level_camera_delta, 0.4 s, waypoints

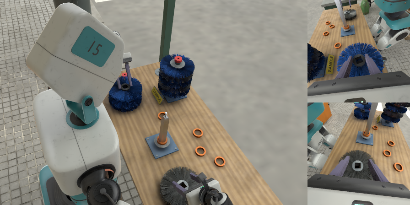R 178 977 451, -32 71 63, 89 0 46, 75. L -102 953 974, 26 71 -66, -93 0 -37, 50. Base. Camera 1078, 4 74 67, 100 -6 0

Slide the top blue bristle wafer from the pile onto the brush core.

R500500500 L562384411500507500490
